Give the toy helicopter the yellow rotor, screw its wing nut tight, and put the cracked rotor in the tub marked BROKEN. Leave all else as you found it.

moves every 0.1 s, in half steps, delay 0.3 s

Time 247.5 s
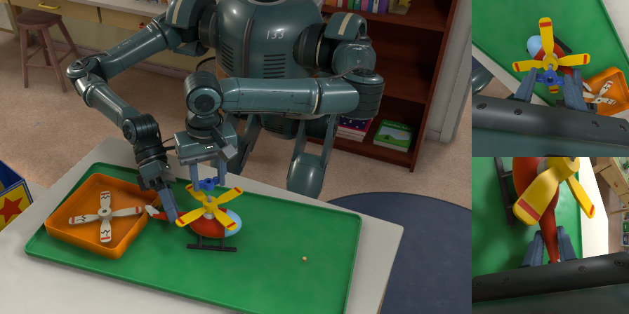C539 R462700438536564432494429430023e399666537 L480673438500600500404500471042e553631453

L502512498
L502510498
L500510500
L500512500
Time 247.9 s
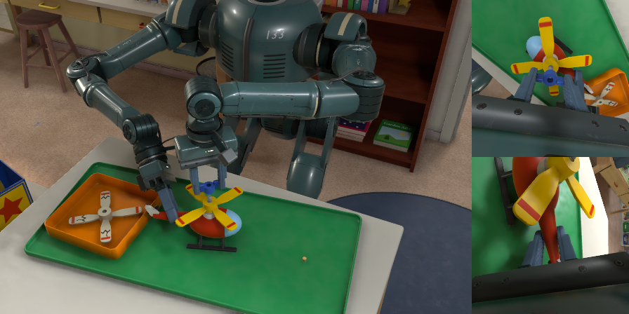C539 R462700438536564432494429430023e399666537 L480675438500600500404500471042e554632453

L500512500
L500510500
L500510500
L500512500
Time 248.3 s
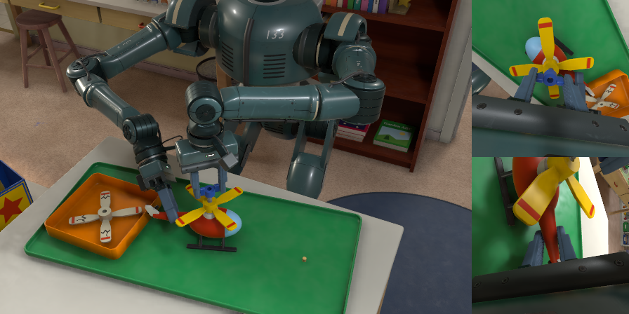C539 R462700438536564432494429430023e399666537 L481678438500600500404500471042e554633453

L500512500
L500512500
R500500500 L500500500
hold
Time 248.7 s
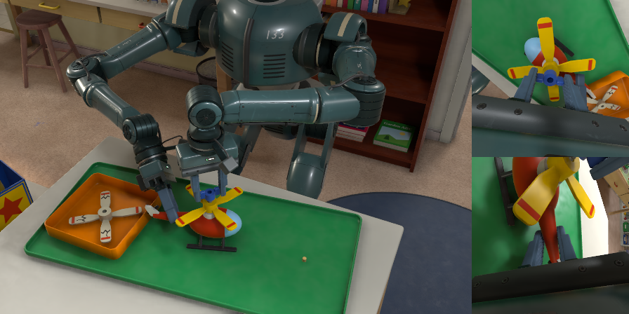C539 R462700438536564432494429430023e399666537 L480680438500600500404500471042e554634453

hold
hold
hold
hold
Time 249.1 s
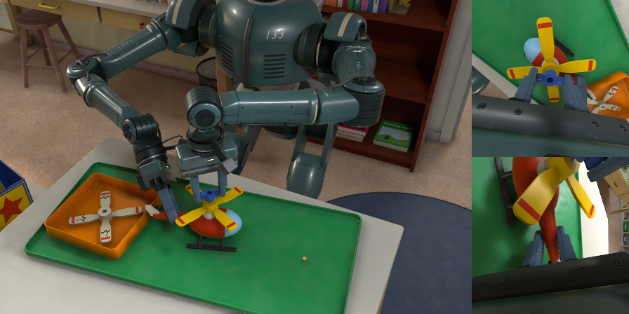C539 R462700438536564432494429430023e399666537 L480680438500600500404500471042e554634453

L500500500500528500500
L500502500500558500500
L500502500500584500500
L502502500500602500500
L502502500500610502500
L502502500500614502500
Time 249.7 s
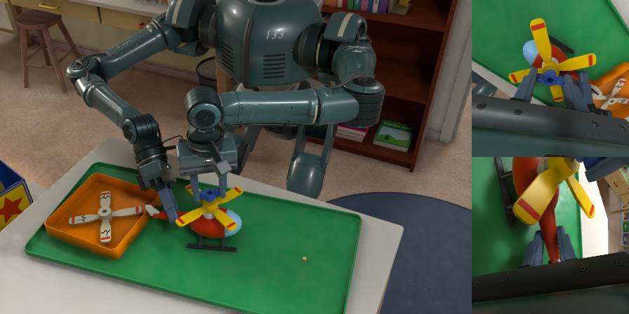C539 R462700438536564432494429430023e399666537 L480680438500600500400500491042e554635453

L502502500500614502500
L502502500500612500500
L502502500500614502500
L502502500500614502500
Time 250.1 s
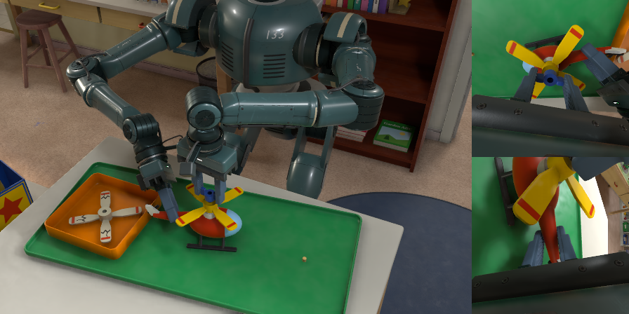C539 R462700438536564432494429430023e399666537 L480680438500600500423500564042e554636452

L502502498500614502500
L502502498500612502500
L502502498500612502500
L502502498500614502500
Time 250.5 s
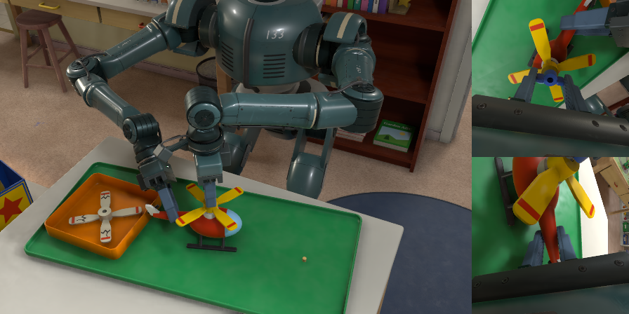C539 R462700438536564432494429430023e399665537 L480680438500600500495500600042e553638452

L502502498500614502500
L502502498500610502500
L502502498500604502500
L502502498500592502500
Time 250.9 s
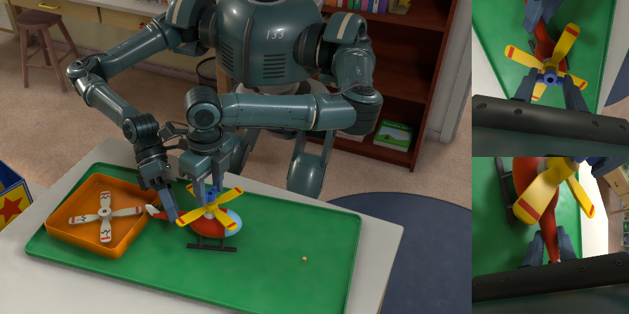C539 R462700438536564432494429430023e399665537 L480680438500600500571500571042e553639452

L502502498502564502500
L502502498502536500510
L502502498502516500500e500496500
L500502498
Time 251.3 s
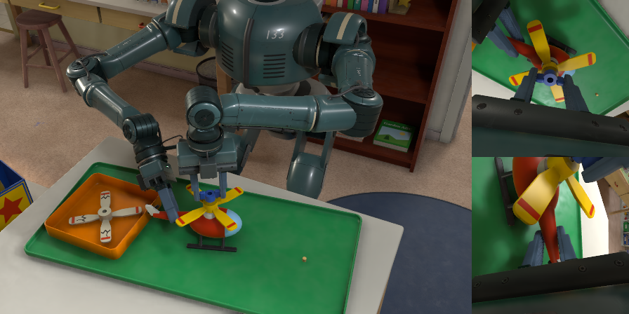C539 R462700438536564432494429430023e399666537 L480680438500600499600500503042e553640452

L500500500500500502500
L500500500500496502500
L500500500500472500500
L498498500500444500500
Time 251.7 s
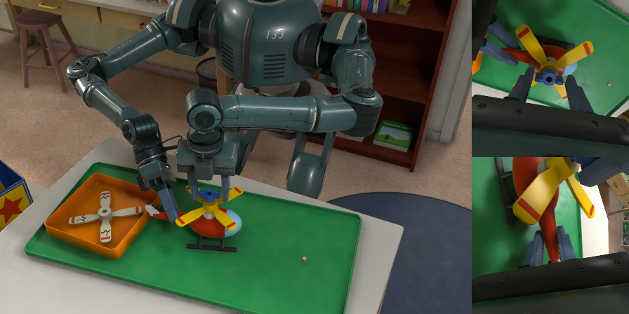C539 R462700438536564432494429430023e399666537 L481681438501600500599499486052e553639452

L498498500500416500500
L500500500500398500500
L500500500502388498500
L500500500502386498500
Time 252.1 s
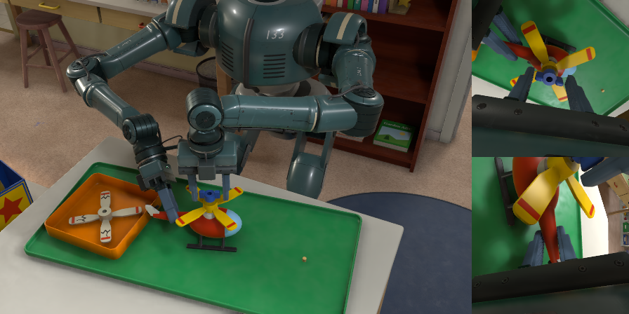C539 R462700438536564432494429430023e399666537 L481681438500600500600500506052e554639452

L500500500500386500500
L500500500500386500500
L500500500500388500500
L500500500502386498500
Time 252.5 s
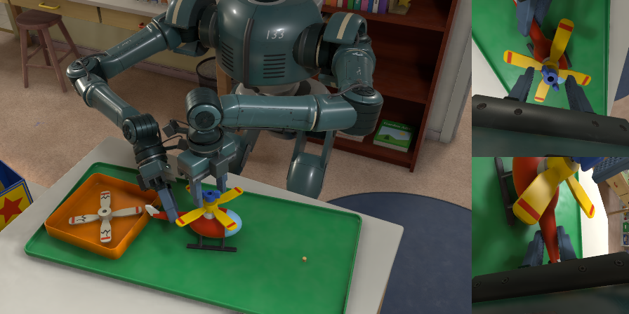C539 R462700438536564432494429430023e399666537 L480681438501600500566499575052e553639452

L502500500502388498500
L500500500500388500500e504486502
L500500500500388500500
L500500500500388500500
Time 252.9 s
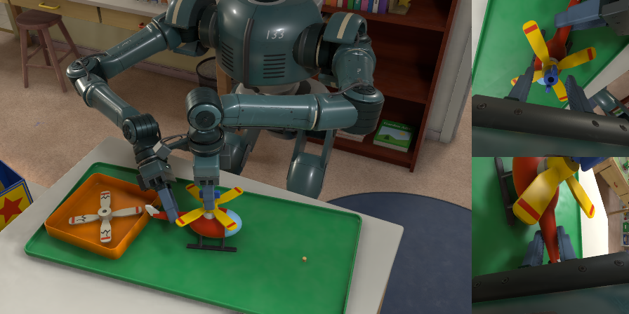C539 R462700438536564432494429430023e399666537 L480681438500600500489500599052e554638452

L500500500502396498500
L500500500502410498500
L500500500500436500500
L500500500500464500500
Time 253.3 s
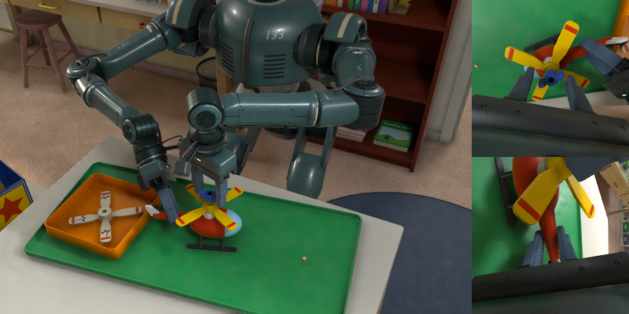C539 R462700438536564432494429430023e399666537 L481681438500600500419500559052e554636452

L500500500500484500500
hold
hold
L500500500500500500487
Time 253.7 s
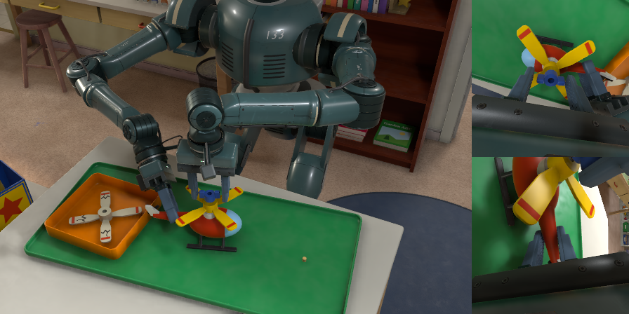C539 R462700438536564432494429430023e399666537 L481681438500600500401500514052e554635452

hold
hold
hold
L502500500500504500500
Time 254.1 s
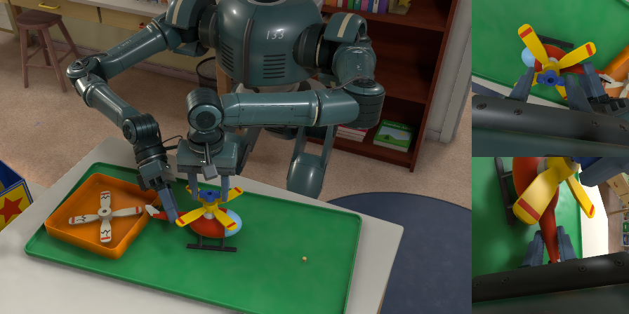C539 R462700438536564432494429430023e399666537 L481681438500600500401500512045e554635452

L502500500500528500500
L502500500500556500500
L502500500500584500500
L502500500498602500500
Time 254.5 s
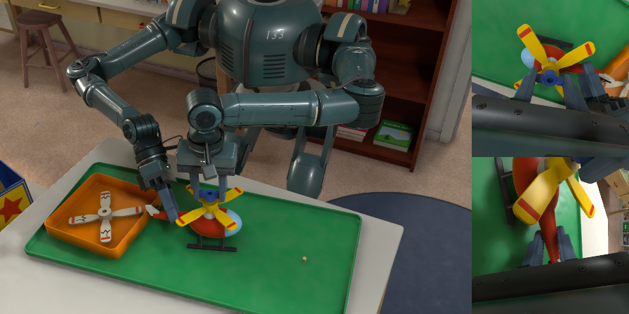C539 R462700438536564432494429430023e399666537 L480681438500600500401500515042e554635452

L502500500498612500500
L502500500500616500500
L502500500500616502500
L502500500498614502500
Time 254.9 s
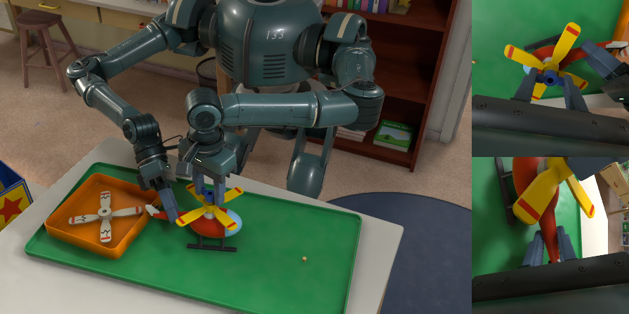C539 R462700438536564432494429430023e399666537 L480681438500600500429500570042e554636452

L502500498500614502500
L502500498500614502500
L502500498500616502500
L502500498500614502500
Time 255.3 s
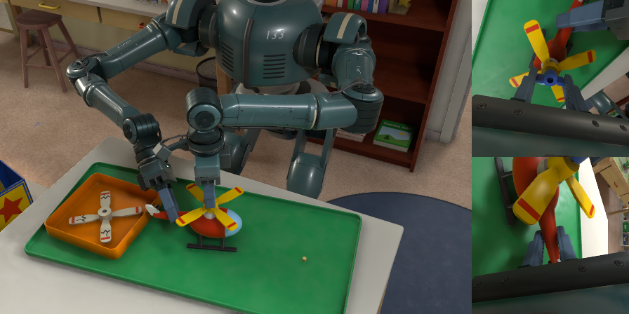C539 R462700438536564432495429430023e399666537 L480681438500600500505500600042e553638452

L502500498500614502500
L502502498500614502500
L502502498500604502500
L502500498500592502500
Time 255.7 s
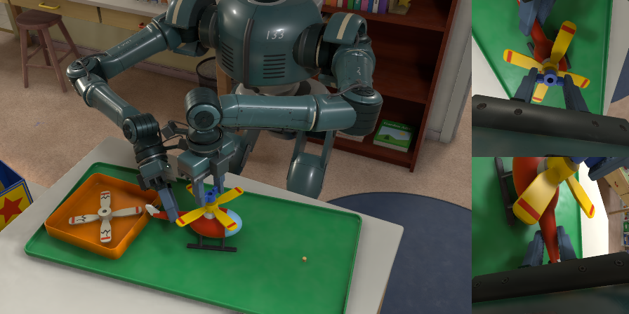C539 R462700438536564432494429430023e399666537 L480681438501600500577500563042e553639452

L502500498502566502500
L500500498502538502500
L500500498502516502500
hold
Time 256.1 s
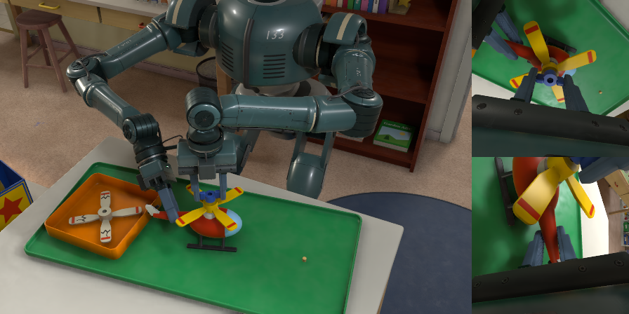C539 R462700438536564432494429430023e399666537 L480681438501600499600499498042e553640452

hold
L500500498500502502510
hold
L500500500502500502500
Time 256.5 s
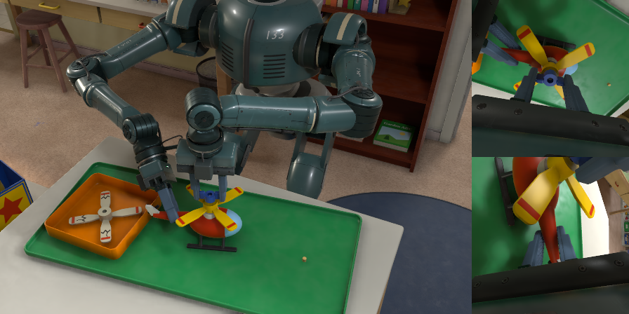C539 R462700438536565433494430429023e399666537 L480681438501600499599499487042e553640452

hold
L500502500500496500500
L500500500500472500500
L500500500500444500500e500494500
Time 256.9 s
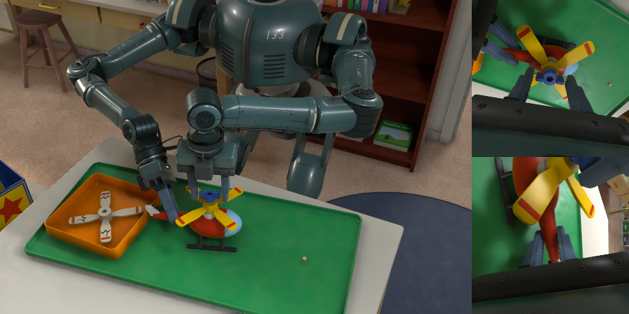C539 R462700438536564432494429430023e399666537 L480681438500600500599500486052e553640452

L500500500500416500500
L500500500502398500500
L500500500502388500500
L500500500500386498500
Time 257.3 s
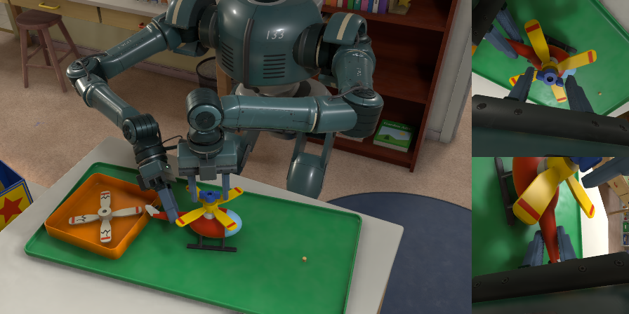C539 R462700438536564432494429430023e399666537 L480681438500600500599500514052e553640452

L500500500500386498500
L500498500500386500500
L500500500502388500500
L500500500502388498500
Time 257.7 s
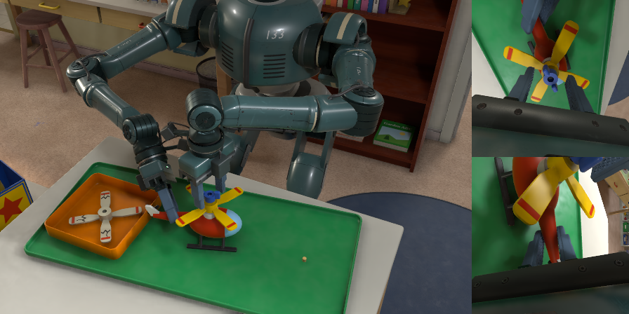C539 R462700438536564432494429430023e399666537 L480681438500600500558500582052e554639452

L500500500502388498500e500488502
L500500500500388500500
L500500500500386500500
L500500500500390498500
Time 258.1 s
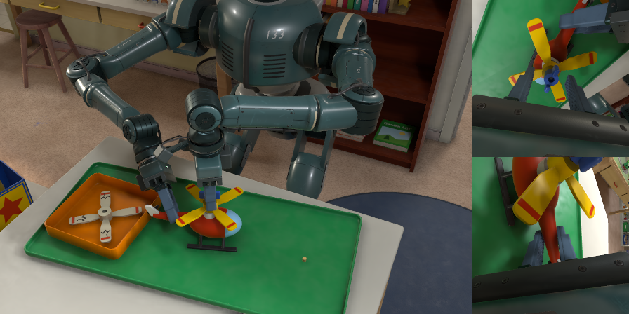C539 R462700438536564432494429430023e399666537 L480681438500600500479500598052e554638452

L500500500500398498500
L500500500500408500500
L500500500502434500500
L500500500502462500500
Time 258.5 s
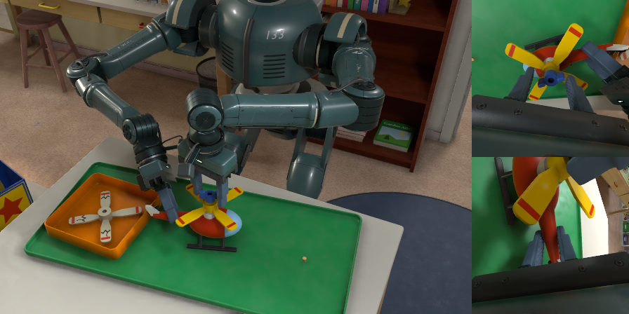C539 R462700438536564432494429430023e399666537 L480681438500600500415500552052e554636452

L500500500500484500500
hold
hold
L500500500500500500487
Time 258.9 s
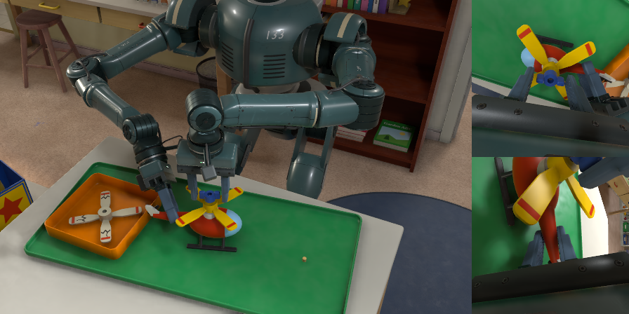C539 R462700438536564432494429430023e399666537 L480681438500600501401500512052e554636452

hold
hold
hold
L502500500500504500500
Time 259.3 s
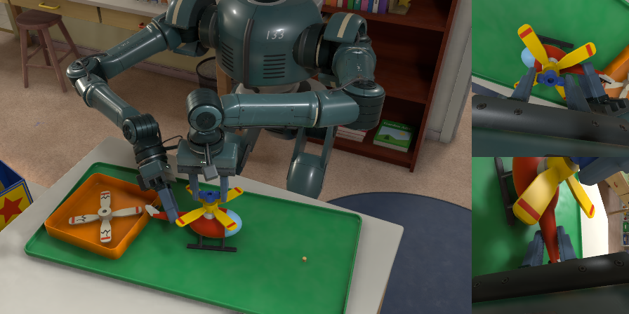C539 R462700438536564432494429430023e399666537 L480681438500600500401500512043e554636452

L502500500500528500500
L502500500500556500500
L502500500498584500500
L502500500498604500500
L502502500498614500500
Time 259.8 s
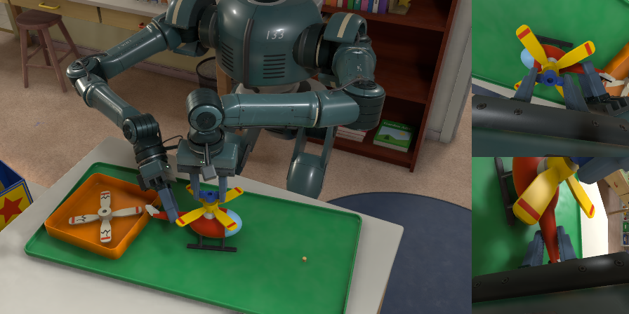C539 R462700438536564432494429430023e399666537 L480681438499600500402499519042e554636452

L502502500498614500500
L502502500498614500500
L502502500500612500500
L502502498500616502500
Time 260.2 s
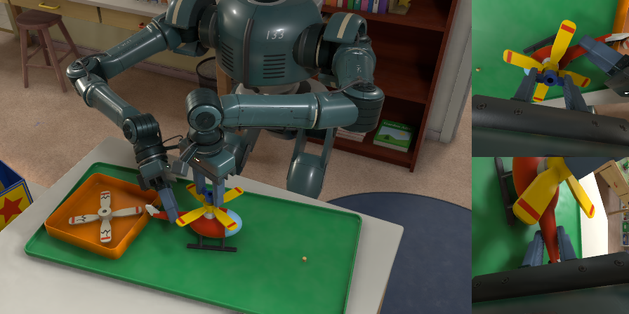C539 R462700438536564432494429430023e399666537 L480681438500600500437500578042e554637452

L502502498500614502500
L502502498498616502500
L502502498500614502500
L502502498500614502500
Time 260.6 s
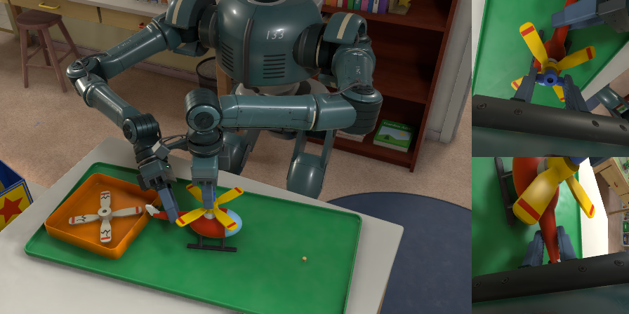C539 R462700438536564432494429430023e399666537 L480681438501600500515500599042e553638452

L502502498500614502500
L502502498500606502500
L502502496500592502500e506498500
L502502496500566502500
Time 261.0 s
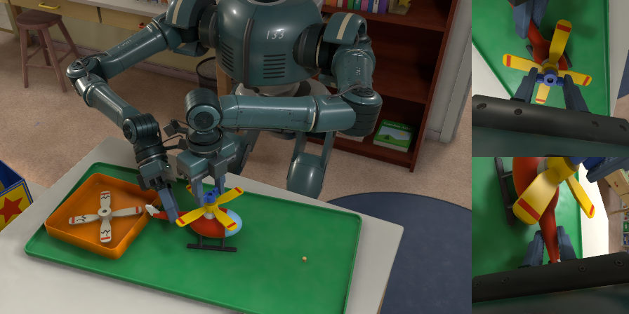C539 R462700438536564432494429430023e399666537 L480681438501600500583499556042e553639452

L502502496500540502510
hold
L500500500502506502500
L498498502
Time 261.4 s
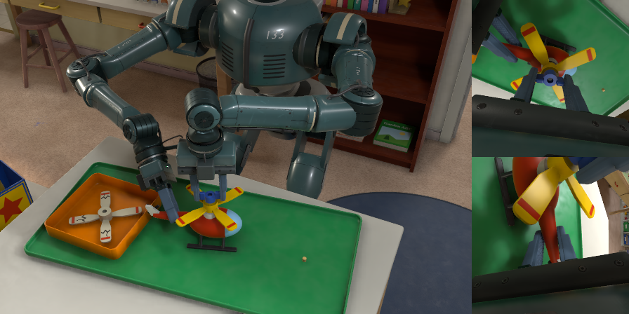C539 R462700438536564432494429430023e399666537 L480681438501600500600499493042e553639452

L498498500500496500500
L498500500500472500500
L500500500500444500500
L500500500500416500500
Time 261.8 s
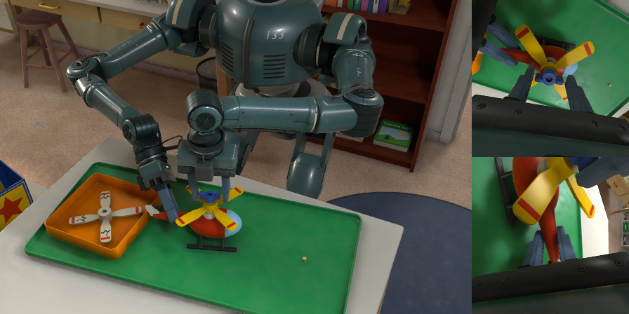C539 R462700438536564432494429430023e399666537 L481681438500600500599500486052e554639452

L500500500500398500500
L500500500500388500500
L502500500500386498500
L500500500502386498500
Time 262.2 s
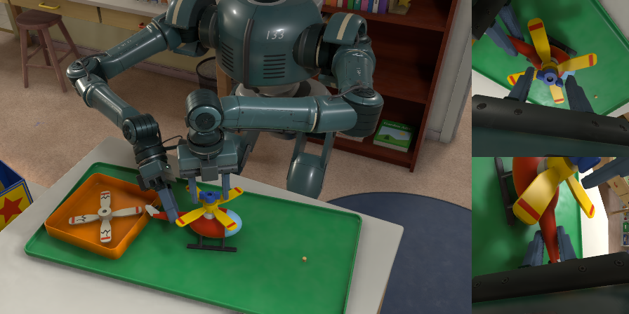C539 R462700438536564432494429430023e399666537 L480681438500600500597500523052e554639452

L500500500502388500500
L500500500500386500500
L500500500500386498500
L500500502502388498500
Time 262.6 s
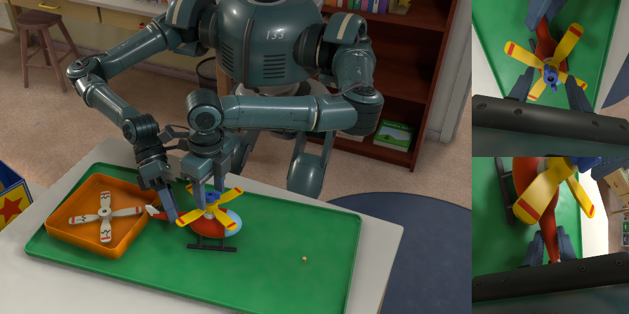C539 R462700438536564432494429430023e399666537 L481681438500600500549500587052e554639452

L500500500502388500500
L500500500500386500500
L500500500500388500500
L500500500500396498500
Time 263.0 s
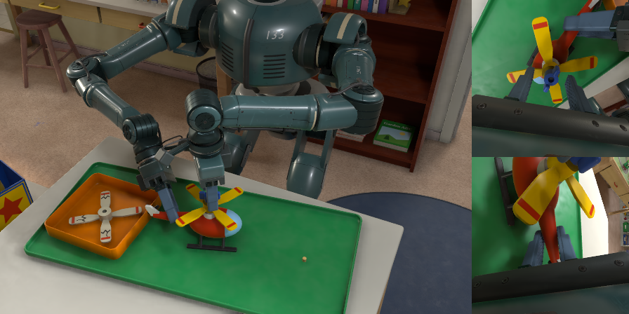C539 R462700438536564432494429430023e399666537 L481681438501600500469500595052e554638452

L500500500500408498500
L500500500500436500500e498490500
L500500500500462500500
L500500500500484500500
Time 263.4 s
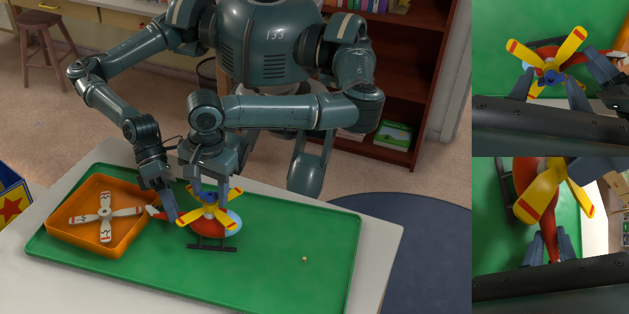C539 R462700438536564432494429430023e399666537 L481681438500600500410500543052e554637452

hold
L500500500
hold
L500500500500500500487
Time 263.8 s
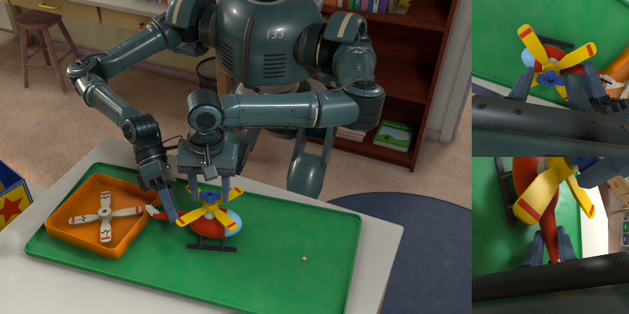C539 R462700438536564432494429430023e399666537 L481681438500600500401500512052e554636452

hold
hold
hold
L502500500500504500500
L502500500500528500500
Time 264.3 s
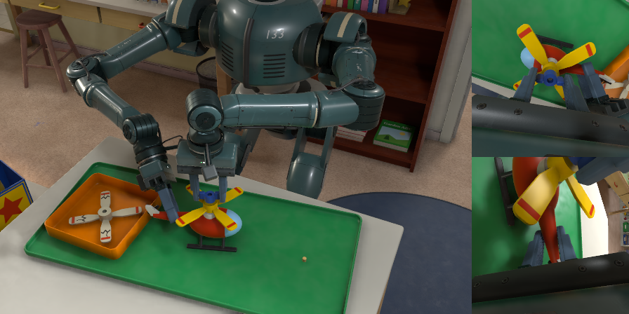C539 R462700438536564432494429430023e399666537 L480681438500600500401500512042e554636452

L502500500500556500500
L500500500500584500500
L500500500500602500500
L500500500500612500500
